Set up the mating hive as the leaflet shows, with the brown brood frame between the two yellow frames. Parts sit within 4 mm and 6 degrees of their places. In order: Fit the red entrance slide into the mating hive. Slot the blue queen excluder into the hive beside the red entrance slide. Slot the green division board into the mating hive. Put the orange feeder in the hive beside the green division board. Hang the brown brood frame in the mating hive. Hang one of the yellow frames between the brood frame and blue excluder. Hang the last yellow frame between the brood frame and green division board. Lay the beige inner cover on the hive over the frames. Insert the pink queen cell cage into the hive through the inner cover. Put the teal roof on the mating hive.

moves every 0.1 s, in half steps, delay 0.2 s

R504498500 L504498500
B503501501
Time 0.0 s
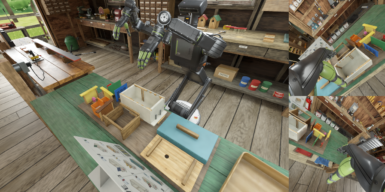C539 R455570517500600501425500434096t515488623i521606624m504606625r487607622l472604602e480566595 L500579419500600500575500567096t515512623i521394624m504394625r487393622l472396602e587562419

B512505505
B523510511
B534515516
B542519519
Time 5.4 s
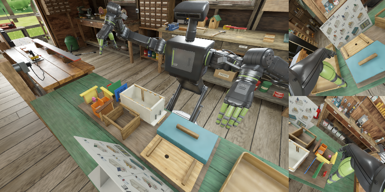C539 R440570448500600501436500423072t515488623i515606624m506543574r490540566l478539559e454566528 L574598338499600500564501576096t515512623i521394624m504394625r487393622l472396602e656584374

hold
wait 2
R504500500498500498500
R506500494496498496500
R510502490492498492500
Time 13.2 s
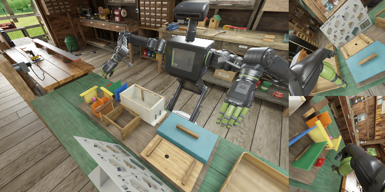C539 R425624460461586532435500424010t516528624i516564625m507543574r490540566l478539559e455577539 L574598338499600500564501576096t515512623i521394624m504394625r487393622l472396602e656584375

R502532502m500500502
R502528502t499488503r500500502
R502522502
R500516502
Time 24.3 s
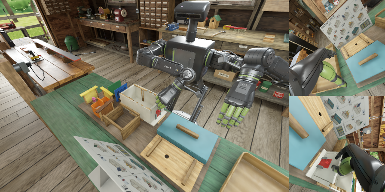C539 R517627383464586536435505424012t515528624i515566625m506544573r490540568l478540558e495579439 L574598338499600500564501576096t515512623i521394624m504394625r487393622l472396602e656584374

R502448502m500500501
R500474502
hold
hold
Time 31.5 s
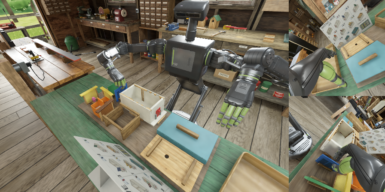C539 R451632438498600502576503435013t515533625i524561625m506561625r490540567l479539560e449594522 L574598338499600500564501576096t515512623i521394624m504394625r487393622l472396602e656584375

Rt500503500i500496500m500495500
Rt500504500i500496500m500495500
Rt500499500i500496500m500500499
Rt500502499i499500500m500498499
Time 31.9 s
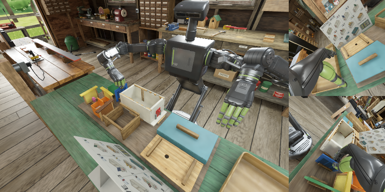C539 R451632438498600502576503435002t515538624i524555625m507554626r490540567l479539560e449594522 L574598338499600500564501576096t515512623i521394624m504394625r487393622l472396602e656584375

Rt500507497i499499499m499496498r500500498l500501498
Rr500500497l500500497
R500488502t500506498r500500497
R502466502r500500497l500500497
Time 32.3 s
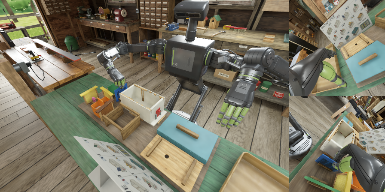C539 R451632438498600502576503435000t515538624i523554625m506553625r490540566l479539559e449594522 L574598338499600500564501577096t515512623i521394624m504394625r487393622l472396602e656584375

R502450502t501505499r500500497
R502444502r500500497l501501498
R500456502
Ri500498499r500501498l500501499
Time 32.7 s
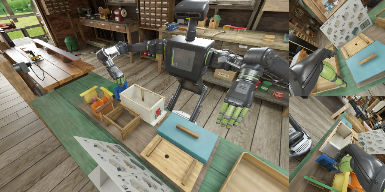C539 R451626438498600502576503435000t515539624i523554625m506553625r490540562l479539556e449593521 L574598338499600500564501577096t515512623i521394624m504394625r487393622l472396602e656584375

hold
R502498502
Re498492502
hold
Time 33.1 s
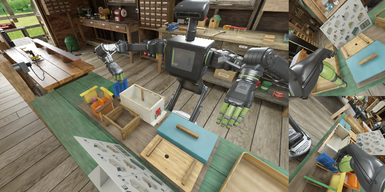C539 R451621438498600502576503435000t515539624i524554625m506553625r490541559l479540554e448591520 L574598338499600500564501577096t515512623i521394624m504394625r487393622l472396602e656584375

hold
hold
R500478502t500504499m500498499r499501500
R504454500t499504499
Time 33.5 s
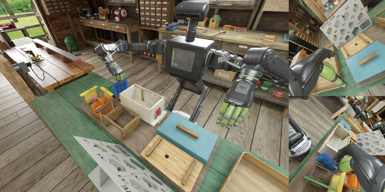C539 R451621439498600502576503435000t515539624i524554625m506553625r490541559l478540554e449590520 L574598338499600500564501577096t515512623i521394624m504394625r487393622l472396602e656584375

R516424488500498502500i500499500
R533404475500498500500t500504499r500500501
R555410458500498500500t500503499l501500501
R576426440498496500500r500500501e504460436
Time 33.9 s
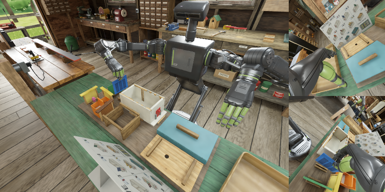C539 R452615438498600502576503435000t515539624i524554625m506553625r490541559l478540554e448587518 L574598338499600500564501577096t515512623i521394624m504394625r487393622l472396602e656584375

R588450429498496498500r500500501 Le500500500
R594466425498496498500
R594480423498496498500m500499499l500499501 L500496502500500500500
R596490423498496498500
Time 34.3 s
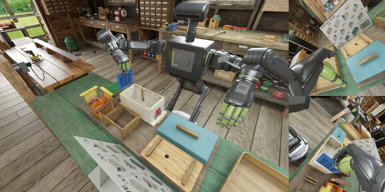C539 R467596425498600501578502437000t515538624i524555625m506553625r490541561l479540555e449579504 L574598338500600500564501577096t515512623i521394624m504394625r487393622l472396602e656585374

R596498423496496498500
R596506423496496498500e528492421
R592514425498496498500e534492421
R586518431498496500500e536496427
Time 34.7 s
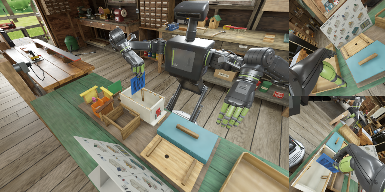C539 R488594407499600500580501440000t515539624i524555625m506553625r490541561l479540556e453576486 L574598338500600500564500577096t515512623i521394624m504394625r487393622l472396602e656584374

R564520450496496500500e528504447
R539518471r500500501
R516512488
hold
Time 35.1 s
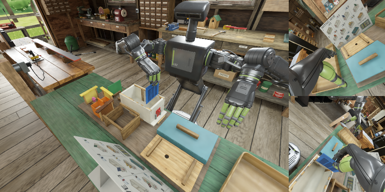C539 R506598392499600499582500443000t515539624i524555625m506553625r490541561l478540556e460575470 L574598337499600500564500577096t515512623i521394624m504394625r487393622l472396602e656584374

hold
hold
hold
hold
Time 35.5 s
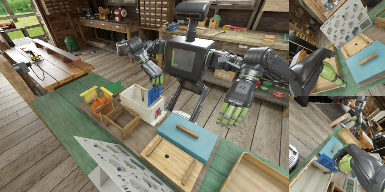C539 R508599390500600498582499443000t515539624i524555625m506553625r490541562l479540556e461576468 L574598338500600500564500576096t515512623i521394624m504394625r487393622l472396602e656584374

hold
R498498506
hold
hold
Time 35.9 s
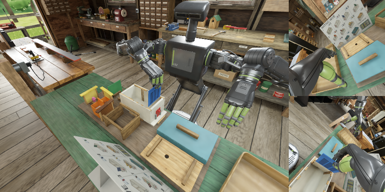C539 R508599390500600498582499443000t515539624i524555625m506553625r490541562l479540556e461576468 L574598338499600500564500577096t515512623i521394624m504394625r487393622l472396602e656584374

hold
R502504502502504496500
R504512502502508492500
R502510504
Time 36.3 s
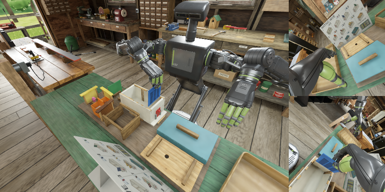C539 R508599390500600498582499443000t515539624i524555625m506553625r490541562l479540556e461576469 L574598338500600500564500577096t515512623i521394624m504394625r487393622l472396602e656584374

R500502504500502498500
hold
hold
R500498502
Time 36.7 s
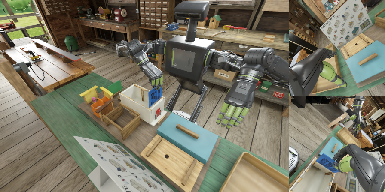C539 R509602390503600499580497440000t515539624i524555625m506553625r490541562l479540556e460578469 L574598338500600500564500577096t515512623i521394624m504394625r487393622l472396602e656584374

R500500502
R500504502
R500504504
R500504504
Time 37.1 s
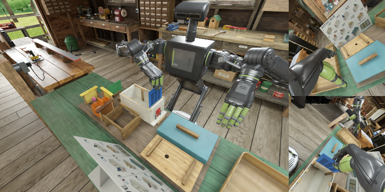C539 R509602390503600499580497440000t515539624i524555625m506553625r490541562l479540556e460578469 L574598338499600500564500577096t515512623i521394624m504394625r487393622l472396602e656584374

R498504504
R500504504
R500504502
hold
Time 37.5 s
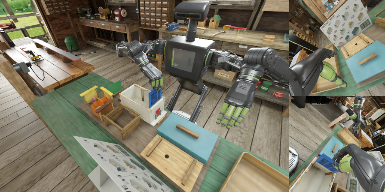C539 R509603390503600499580497440000t515539624i524555625m506553625r490541562l479540556e460579469 L574598338500600500564500577096t515512623i521394624m504394625r487393622l472396602e656584374

hold
hold
R500514504
R500532504
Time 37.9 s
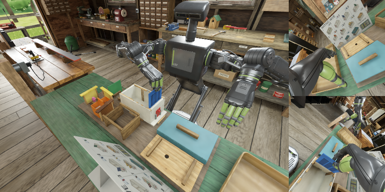C539 R509604390503600499580497440000t515539624i524555625m506553625r490541562l479540556e460579469 L574598338500600500564500577096t515512623i521394624m504394625r487393622l472396602e656584374

R498550504
R498558504e494526506
R500564504e494530506
R500562502e496534504
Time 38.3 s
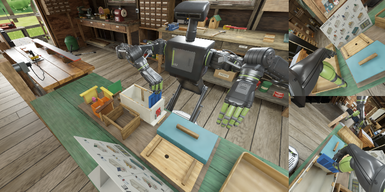C539 R509610390503600499580497440000t515539624i524555625m506553625r490541562l479540556e459583470 L574598338499600500564500577096t515512623i521394624m504394625r487393622l472396602e656584374

R500548502500500498500e498524502
R498534504
R498514502
hold
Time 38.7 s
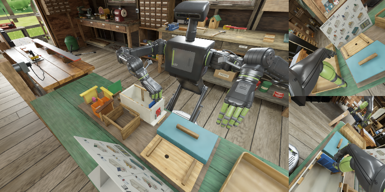C539 R509624390504600499580497440000t515539624i524555625m506553625r490541562l479540556e458589471 L574598338500600500564500577096t515512623i521394624m504394625r487393622l472396602e656585374

hold
hold
Rt500501500m500499500
Rt501500500i500499500m500499500
Rt500498500i500502500m500502500
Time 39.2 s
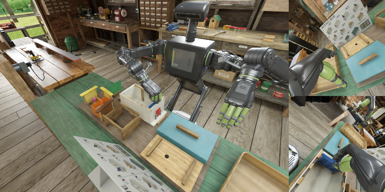C539 R509626390504600499580496440001t515539624i524555625m506553625r490541562l479540556e458590472 L574598338499600500564500577096t515512623i521394624m504394625r487393622l472396602e656584374

Rt500496500i500505500m500505500
Rt500496500i500505500
Rm500504500r500500501l500500501
Rr500500502l500500502
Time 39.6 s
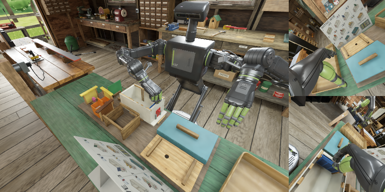C539 R509626390504600499580496440007t515535625i524558625m506557625r490541562l479540556e458590472 L574598338500600500564500577096t515512623i521394624m504394625r487393622l472396602e656584374

Rm500502500
R498490506r500500502l500500502
R490476512
R469466529498502502500t500497500i500503500m500503500r500500502l501500501
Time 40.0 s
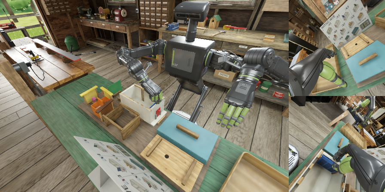C539 R509626390504600499580496440011t515533625i524560625m506560625r490541564l478539558e458590472 L574598338500600500564500577096t515512623i521394624m504394625r487393622l472396602e656584374

R444464552496502504500r500499501
R424468570496502506500i500503500r500499501
R414476577496502506500e469494589
R410484579496502506500e475494591
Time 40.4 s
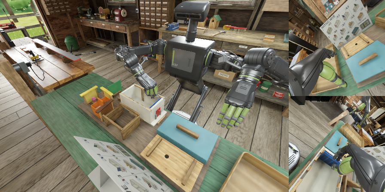C539 R500619398502600497579497439017t515531625i524562625m506563625r490540566l479539559e454588479 L574598338499600500564500577096t515512623i521394624m504394625r487393622l472396602e656584374

R410490579496502506500e481502591 Le500500500
R410496579496502504500e487506590
R410498579496502504500
R410508579496500506500
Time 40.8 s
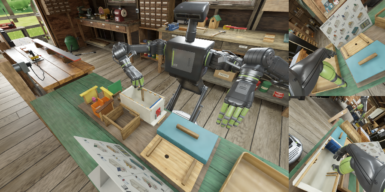C539 R480616414498600494578498438018t515531625i524563625m506563625r490540566l479539559e449588499 L574598338499600500564501577096t515512623i521394624m504394625r487393622l472396602e656585374

R412510579496500506500
R412514577496502506500
R412520577496504506500
R412524575498502506500e512502564
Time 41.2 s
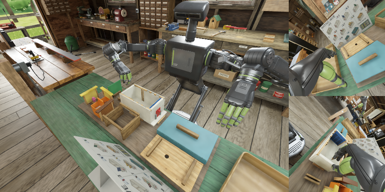C539 R460618431494599490578498437018t515531625i524563625m506563625r490540566l479539559e448590518 L574598338499600500564500577096t515512623i521394624m504394625r487393622l472396602e656584375

R418526570498502506500
R432526558498502506500
R457524539498500504500
R477516521
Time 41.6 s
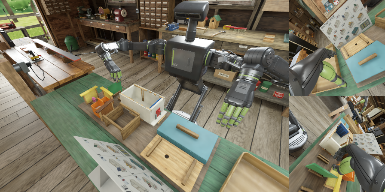C539 R441624447490599488576500436018t515531625i524563625m506563625r490540566l479539559e451591532 L574598338500600500564500577096t515512623i521394624m504394625r487393622l472396602e656584374

R492508508500500502500
R500500502
hold
hold
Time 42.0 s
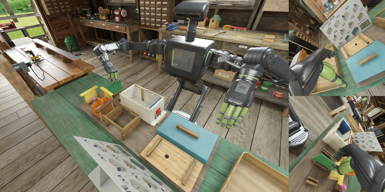C539 R437627451489598487577500436018t515531625i524563625m506563625r490540566l479539559e452592536 L574598338500600500564500577096t515512623i521394624m504394625r487393622l472396602e656584374

hold
hold
R504498500
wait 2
R502498500
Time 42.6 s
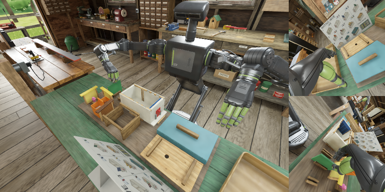C539 R437627451488598487577501436018t515531625i524563625m506563625r490540566l479539559e452592536 L574598338500600500564500577096t515512623i521394624m504394625r487393622l472396602e656584374

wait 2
R500508502
R500520502500502500500
R500524502
R502522502
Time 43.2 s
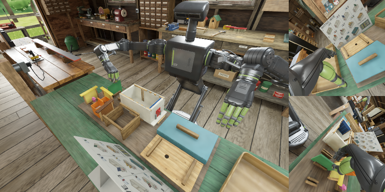C539 R437628450488598487577501436018t515531625i524563625m506563625r490540566l479539559e452593536 L574598338500600500564500577096t515512623i521394624m504394625r487393622l472396602e656584374

R502512500
hold
hold
R500498502t500506500i500495500m500495500
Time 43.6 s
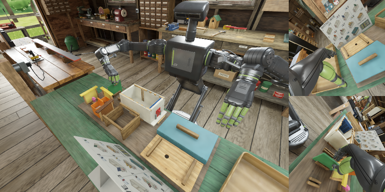C539 R437633450488599487576501435018t515531625i524563625m506563625r490540566l479539559e452594536 L574598338500600500564500577096t515512623i521394624m504394625r487393622l472396602e656584374

hold
Rt500506500i500495500m500495500
R502498502t500505500i500495500m500495500
Rt500505500i500495500m500495500
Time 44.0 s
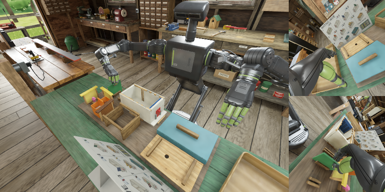C539 R437633450488598487576501435010t515535625i524560625m506559625r490540566l479539559e452594536 L574598338500600500564500577096t515512623i521394624m504394625r487393622l472396602e656584374

Rt500502500i500494500m500497500
Rt500504498i499498499m500498499
Rt501509497i499498498m500497498r500500498l500500498
R502496502r500500497
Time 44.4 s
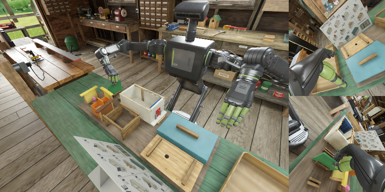C539 R437633450488598487576501435003t515537625i525555626m506556626r490540566l479539559e452594536 L574598338500600500564500577096t515512623i521394624m504394625r487393622l472396602e656584374

R502476502i499496499r500500497l500500497
R502456500m500496498r500500497
R502446500r500500497l501501498
R502448502r500500497l501501498
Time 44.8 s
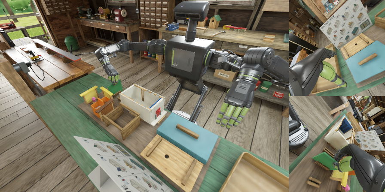C539 R437631451488599487576501435002t515539625i524556625m507556626r490540563l479539557e452593536 L574598338500600500564500577096t515512623i521394624m504394625r487393622l472396602e656584374

R502466502
Rr500501498l500501498
hold
hold
